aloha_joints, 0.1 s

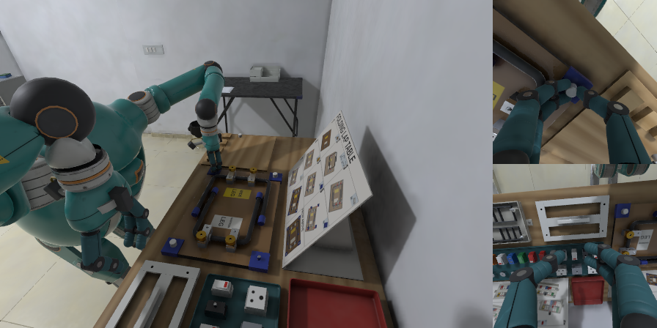R joints 124 101 -60 111 117 -112 -43, 409 -346 238, 1 0 -100, 1 100 0, 28, tips 0 -23 146, 12 22 146, -12 22 147. L joints 120 83 -84 139 -82 80 -152, 363 193 37, 0 1 -100, -58 81 1, 5, tips 0 9 145, 12 -14 146, -12 -12 146. Torso joints 348. Base. Camera 659 -550 563, -18 81 -55, 98 20 -4
[2.089, 1.442, -1.462, 2.428, -1.431, 1.394, -2.656, 0.04, 0.000, 0.009, 0.145, 0.012, -0.014, 0.146, -0.012, -0.012, 0.146, 2.157, 1.761, -1.048, 1.941, 2.041, -1.947, -0.754, 0.22, 0.000, -0.023, 0.146, 0.012, 0.022, 0.146, -0.012, 0.022, 0.147, 0.348, 0.000, 0.000, 0.000]

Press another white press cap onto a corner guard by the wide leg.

[2.067, 1.434, -1.472, 2.429, -1.459, 1.380, -2.651, 0.00, 0.000, -0.011, 0.134, 0.012, 0.005, 0.138, -0.012, 0.003, 0.139, 2.157, 1.758, -1.048, 1.939, 2.039, -1.947, -0.756, 0.22, 0.000, -0.023, 0.146, 0.012, 0.022, 0.146, -0.012, 0.022, 0.147, 0.348, 0.000, 0.000, 0.000]
